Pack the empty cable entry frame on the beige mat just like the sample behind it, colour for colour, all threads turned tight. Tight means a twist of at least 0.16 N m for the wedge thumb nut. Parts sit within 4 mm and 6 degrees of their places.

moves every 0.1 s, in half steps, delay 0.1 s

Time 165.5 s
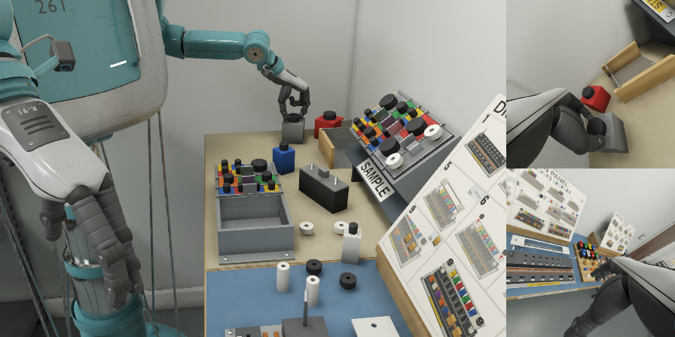C527 R464556327500600500577500436096t515488623i521606624m504606625e384545356 L528605542500600500406500465017t515476624i515431625m507457572e432548541

L500468500m500500497
L501436497m500500497
L501410487m500500497
L502398471500502500500
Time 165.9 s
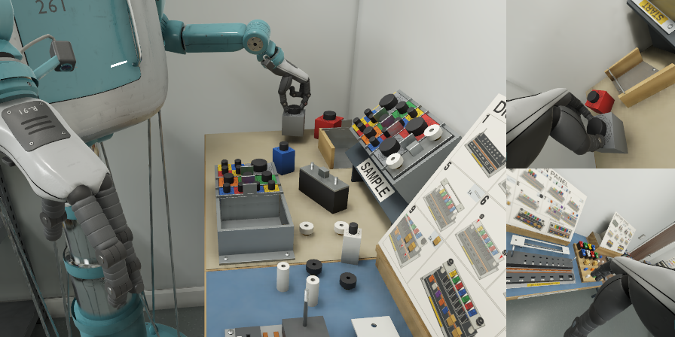C527 R464556327500600500577500436096t515488623i521606624m504606625e384545356 L528594541500600500406500465016t515475624i515431625m507457568e432546544

L504414445500514500500m500500497
L505442419498528501500
L506470399499536503500
L507490390501536502500m500499498
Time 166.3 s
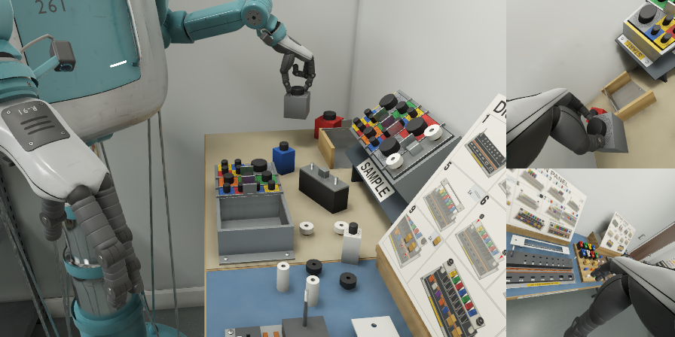C527 R464556327500600500577500436096t515488623i521606624m504606625e384545356 L529581528500600500402500478016t515475624i515431625m507457565e436545547

L506498386500534500500
L505498385499534498500
L499498385498534501500e549514488
L492500385498536501500
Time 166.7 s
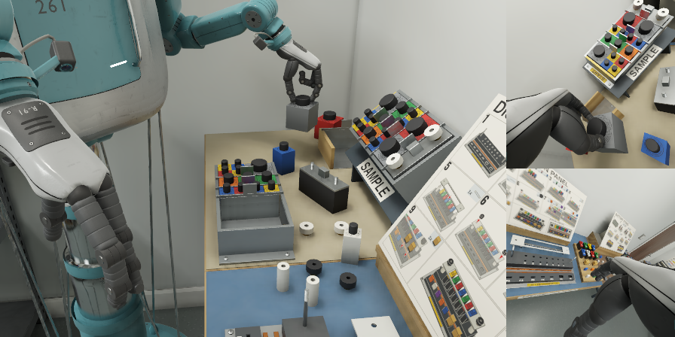C527 R464556327500600500577500436096t515488623i521606624m504606625e384545356 L530580504500600501400500503017t515475624i515431625m507456563e444548545

L485498388498536501500
L477498389498536501500
L468498390498536501500
L460498391500536500500
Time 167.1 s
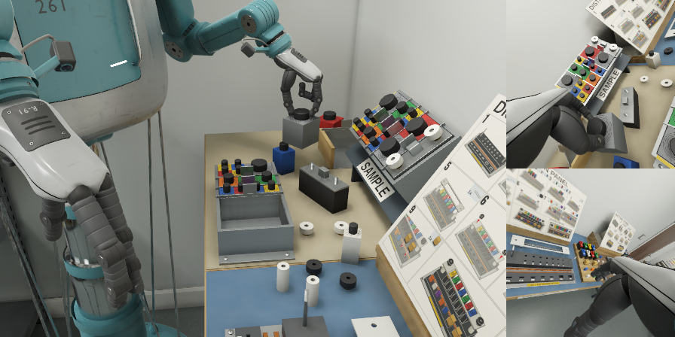C527 R464556327500600500577500436096t515488623i521606624m504606625e384545356 L526580480500600500404500529017t515475624i515431625m507456563e454551540

L452498396500536500500
L445498401498536501500
L437498404498534501500
L432498406498534501500
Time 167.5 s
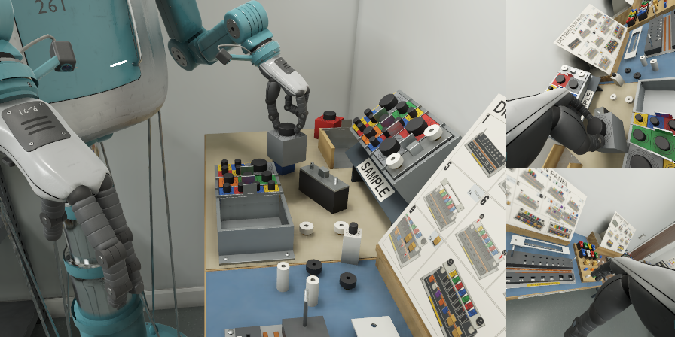C527 R464556327500600500577500436096t515488623i521606624m504606625e384545356 L514580456500600501417500555017t515475624i515431625m507456563e461556530

L429498410498534501500
L429498410498534501500
L429498410498534501500
L433502414500532500500
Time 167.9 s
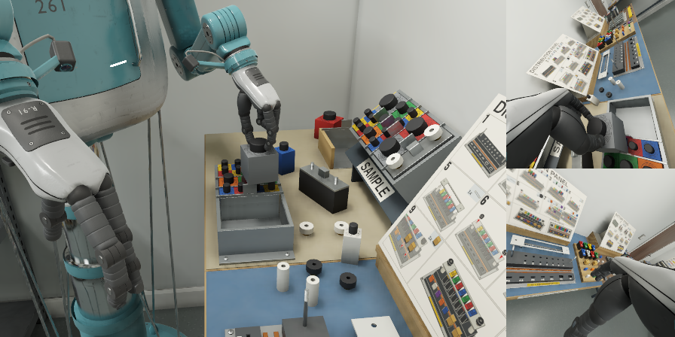C527 R464556327500600500577500436096t515488623i521606624m504606625e384545356 L499580437500600500433500574017t515475624i515431625m507456563e462560519

L454524443500522500500
L477540473498512501500
L491532493499504503500
L497512499
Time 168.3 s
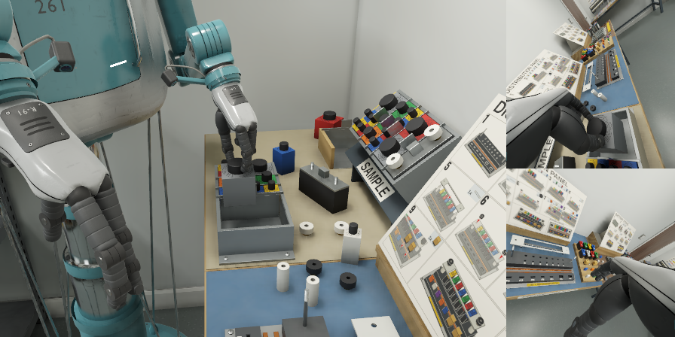C527 R464556327500600500577500436096t515488623i521606624m504606625e384545356 L492586429500600500441500581017t515475624i515431625m507456563e462562515

hold
hold
hold
hold
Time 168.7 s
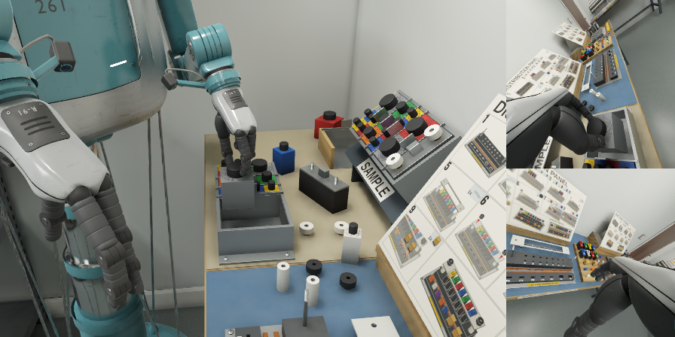C527 R464556327500600500577500436096t515488623i521606624m504606625e384545356 L492587429500600500441500581017t515475624i515431625m507456563e461562515

hold
hold
L502504506498500501500
L502510510499498503500
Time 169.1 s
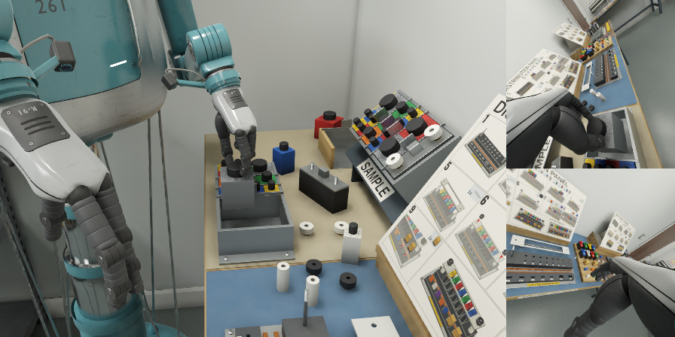C527 R464556327500600500577500436096t515488623i521606624m504606625e384545356 L492587429500600500441500581017t515475624i515431625m507456563e461561516

L499512509
L497512503
L498514501
L498516501
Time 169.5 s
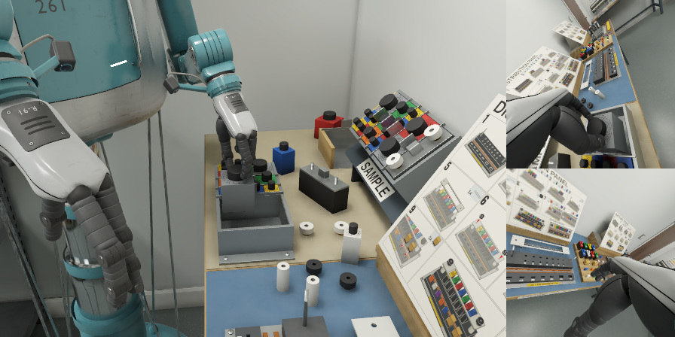C527 R464556327500600500577500436096t515488623i521606624m504606625e384545356 L492590430498600500441499580017t515475624i515431625m507456563e460561517

L500524500
L502532499501500502500
L500538500501500504500
L499540503504500505500
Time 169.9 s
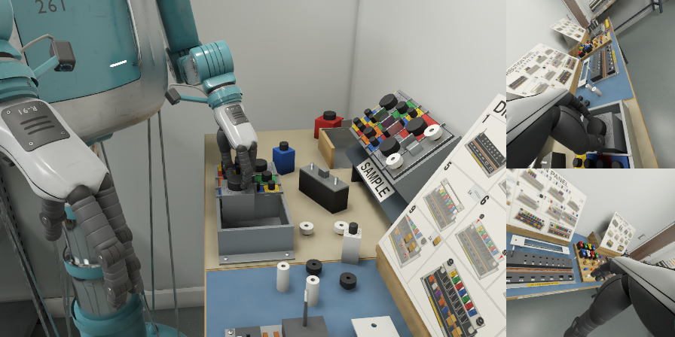C527 R464556327500600500577500436096t515488623i521606624m504606625e384545356 L492595430498600500441498580017t515475624i515431625m507456563e459561518

L497536503
L497528503
L497520503
L498514501
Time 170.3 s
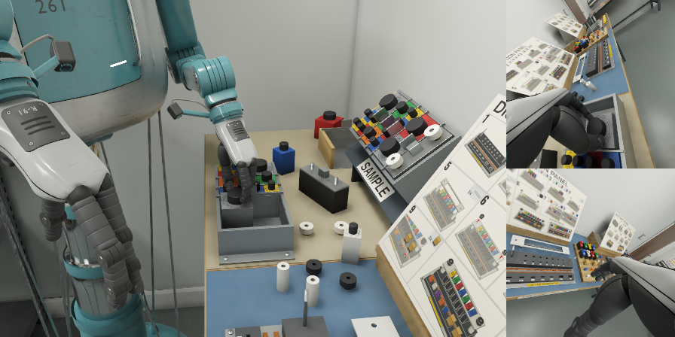C527 R464556327500600500577500436096t515488623i521606624m504606625e384545356 L492603431496600502441496580017t515475624i515431625m507456563e458561519

hold
hold
hold
L500500500t501482495i503517496
Lt500494499i501506499
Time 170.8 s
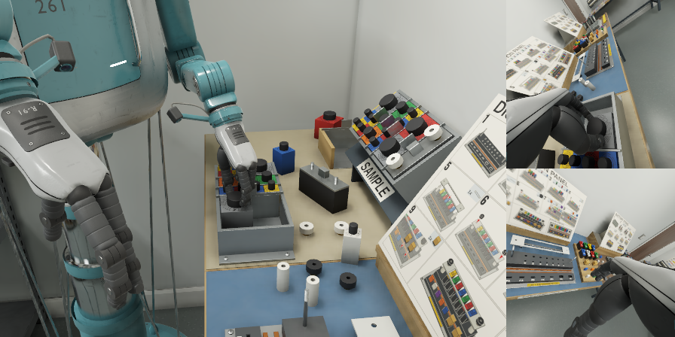C527 R464556327500600500577500436096t515488623i521606624m504606625e384545356 L491604431496600502441496580017t515476624i515431625m507456563e458561519

Lt500501500i500499500
Lt500501500
Lt500501500i500498500
Lt500502500i500498500
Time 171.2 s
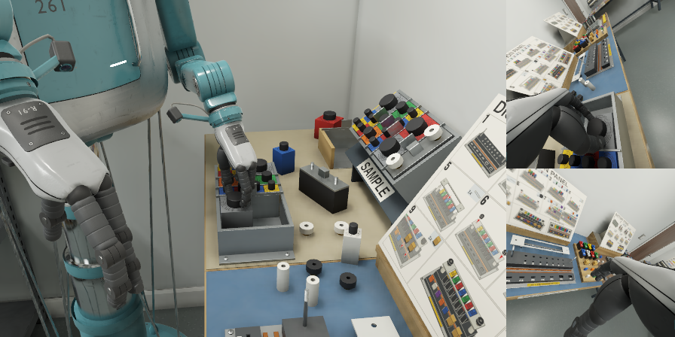C527 R464556327500600500577500436096t515488623i521606624m504606625e384545356 L491604431496600502441496580021t515479625i515429625m507456563e458561519

Li500497500
Li500499500
L503496501
L505470507t500501500m500501505
L510446520i500499500m500501507
L526452550m500501508
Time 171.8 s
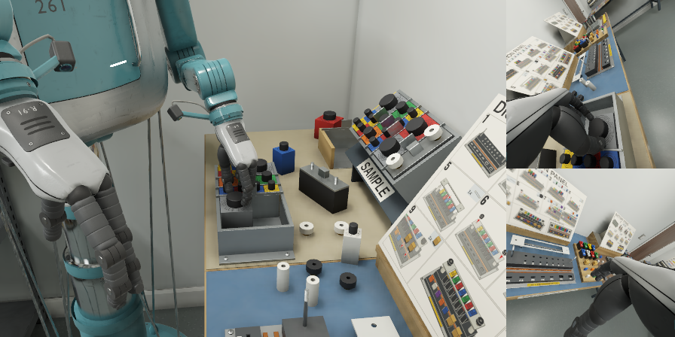C527 R464556327500600500577500436096t515488623i521606624m504606625e384545356 L492602431496600502441496580023t515480624i515427625m507456564e458561519

L544476582m500500506
L553492599
L557498603499500498500m499499502
L557502603
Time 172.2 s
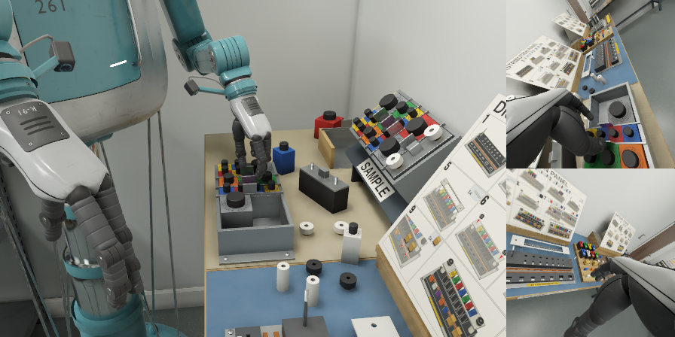C527 R464556327500600500577500436096t515488623i521606624m504606625e384545356 L501595449496600501441496580023t515480624i515426625m507457573e464552538

L555502603m500500501
L555500603m500500501
L557500603
L556500601499500498500
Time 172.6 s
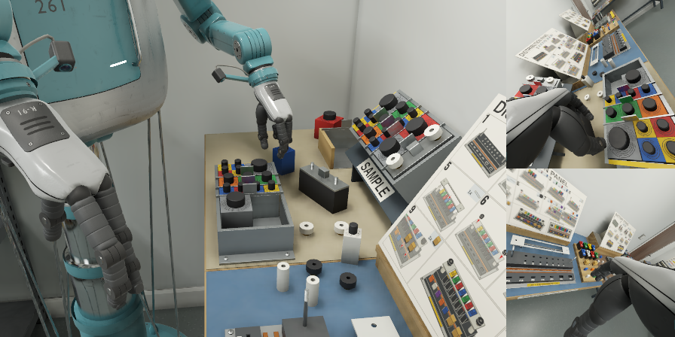C527 R464556327500600500577500436096t515488623i521606624m504606625e384545356 L513595471497600501441497580024t515480624i515426625m506457574e468535556

L554502601
L554502601
L556500601
L556500601501498497500e502448523
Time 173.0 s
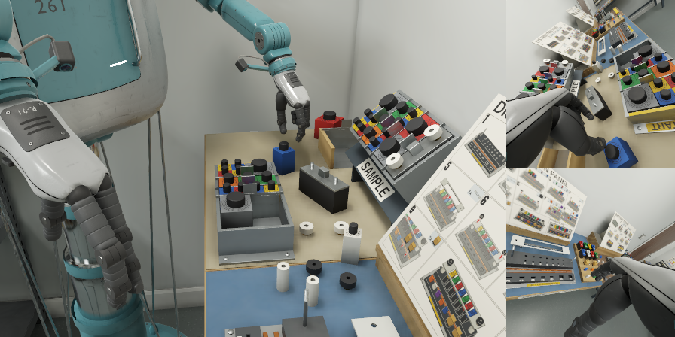C527 R464556327500600500577500436096t515488623i521606624m504606625e384545356 L524595492497600500441498581024t515480624i515426625m506456574e472517565

L557500603e479486512
L555500603e464522501
L554500601499500498500e467542491
L553502599e485536489
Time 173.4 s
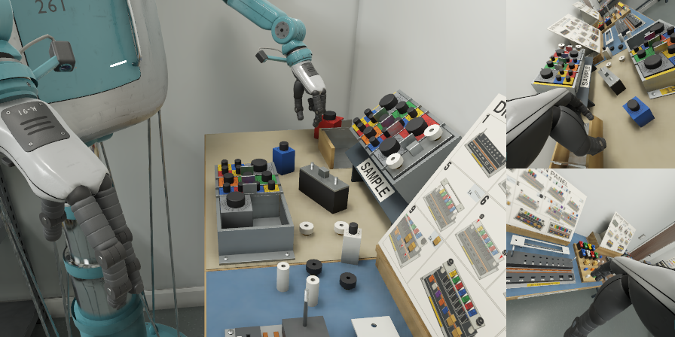C527 R464556327500600500577500436096t515488623i521606624m504606625e384545356 L536595514499600500440499580024t515480624i515426625m506456574e467519566

L554502601
L556500601
L554500597501500497500
L545512583
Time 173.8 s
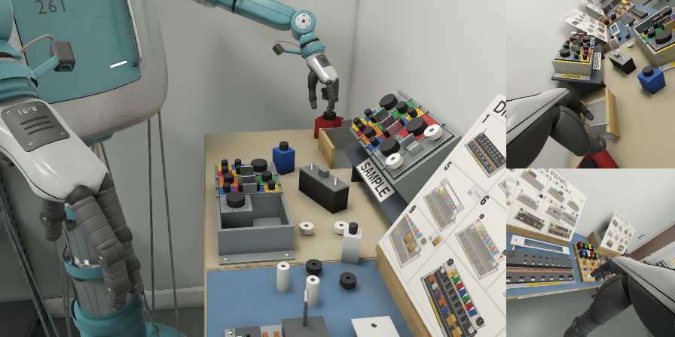C527 R464556327500600500577500436096t515488623i521606624m504606625e384545356 L548595535499600500440500580024t515480624i515426625m506456574e471523563

L533522562
L520516535
L508506514
hold
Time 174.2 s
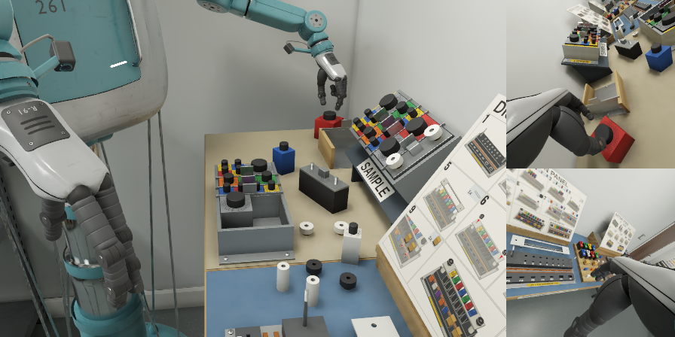C527 R464556327500600500577500436096t515488623i521606624m504606625e384545356 L554598546500600499440501580024t515480624i515426625m506456574e476525560

L497502499500500500500
hold
hold
hold
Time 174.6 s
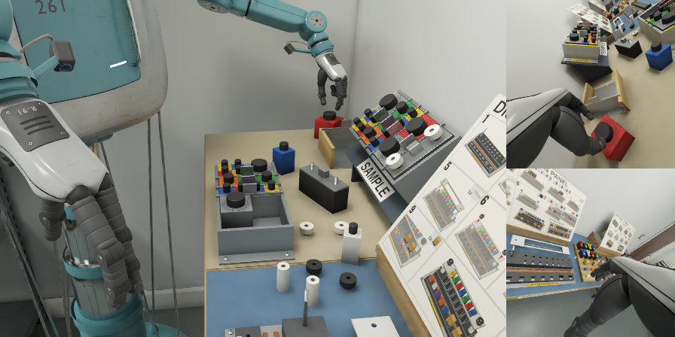C527 R464556327500600500577500436096t515488623i521606624m504606625e384545356 L554598546500600500440500580024t515480624i515426625m506456574e476525560

hold
Le496516491
Le491538478
L503498501e492550469
Le495552464
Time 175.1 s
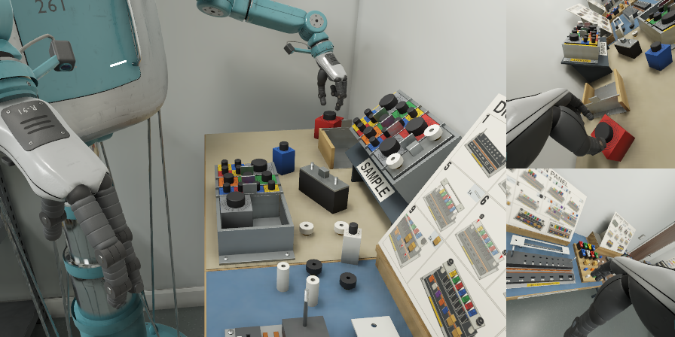C527 R464556327500600500577500436096t515488623i521606624m504606625e384545356 L554598546500600500440501580024t515480624i515426625m506456574e475531556

Le499548460
Le502546456
Le507540457
L499502498
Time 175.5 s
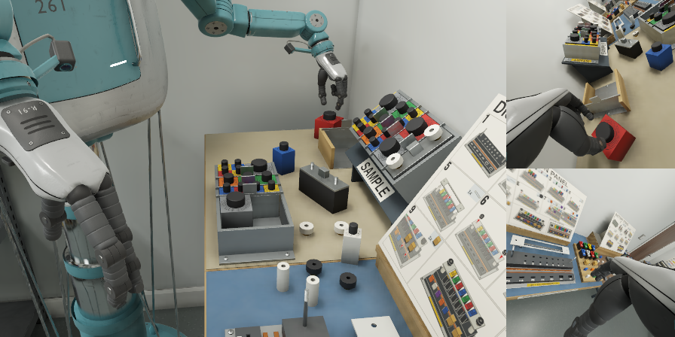C527 R464556327500600500577500436096t515488623i521606624m504606625e384545356 L554598546500600499440501580024t515480624i515426625m506456574e475541547

hold
L500500500
hold
hold
L500514500t501504500i500497500
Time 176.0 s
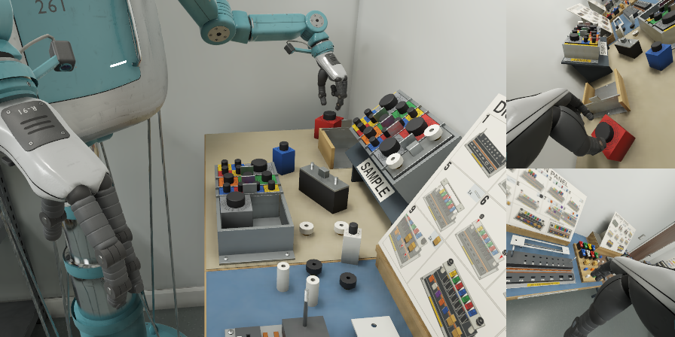C527 R464556327500600500577500436096t515488623i521606624m504606625e384545356 L554598546500600500440500580024t515480624i515426625m506456574e475542546

L500528500
L500534500t500503500
L500530500t500501500
L500518500
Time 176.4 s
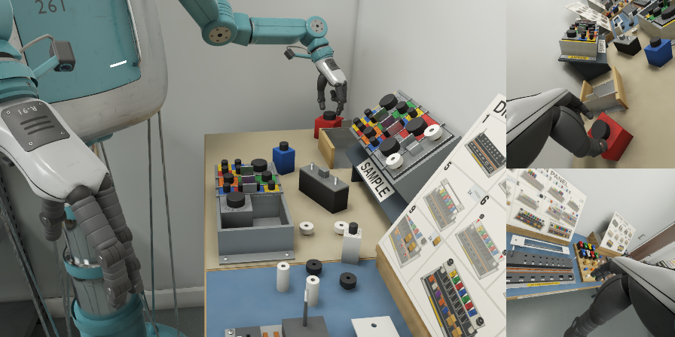C527 R464556327500600500577500436096t515488623i521606624m504606625e384545356 L554603546500600500440500580029t515484624i515423625m506456574e477543545

L500506500
hold
hold
Lt500494500i500504500
hold
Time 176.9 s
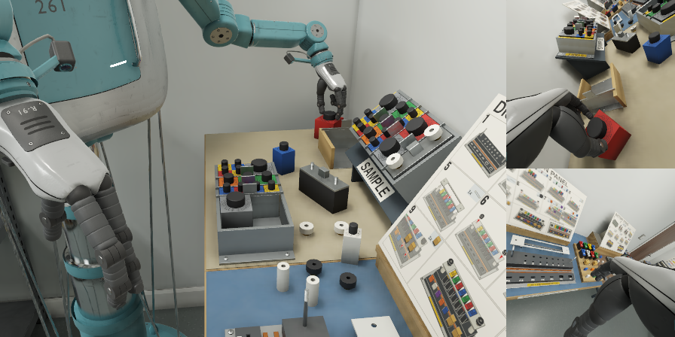C527 R464556327500600500577500436096t515488623i521606624m504606625e384545356 L554605546500600500440500580029t515484624i515423625m506456574e477543544

Li500504500
Lt500495500i500504500
Lt500496500i500504500
Lt500496500i500504500
Lt500499500i499500500
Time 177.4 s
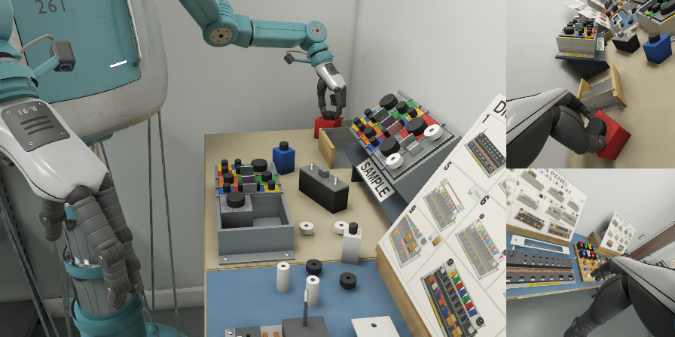C527 R464556327500600500577500436096t515488623i521606624m504606625e384545356 L554605546500600500440500580019t515477625i515429625m506456574e477543544

Lt501491498i501508499m500500499
Lt501482495i502517496m500500497
Lt502476492i503523493
L500484500m500500497
L500452500t502477493i503523493m500500497
L500420494m500500497
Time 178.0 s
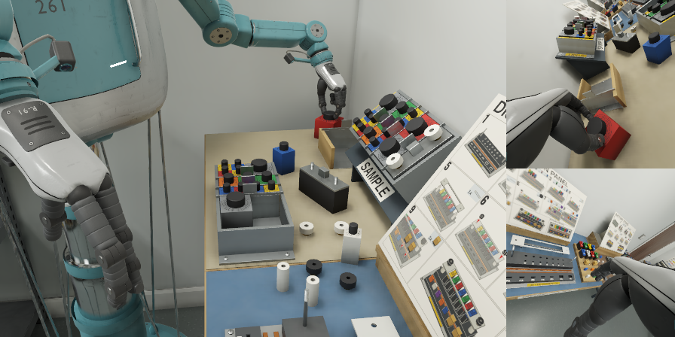C527 R464556327500600500577500436096t515488623i521606624m504606625e384545356 L554603546500600500440500580016t516474624i515430625m506456571e476542546

L497398480m500500497
L490404457500496500500m500500497e473502508
L485428427501486502500
L478460404501480502500m500500497
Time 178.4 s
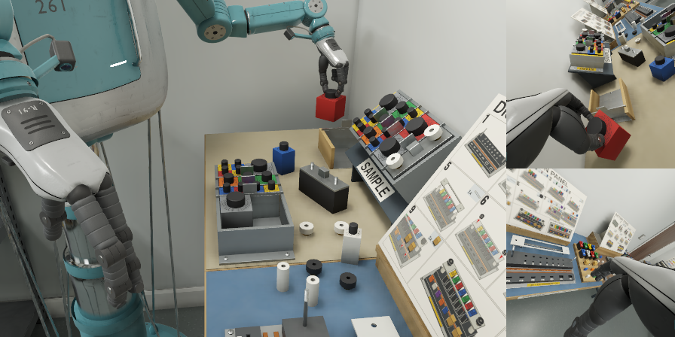C527 R464556327500600500577500436096t515488623i521606624m504606625e384544356 L553584540500600500438500578016t515474624i515430625m506456567e470543547

L477482391500480500500
L476494387497480499500
L476496387497480499500m500499498
L474498388498480501500
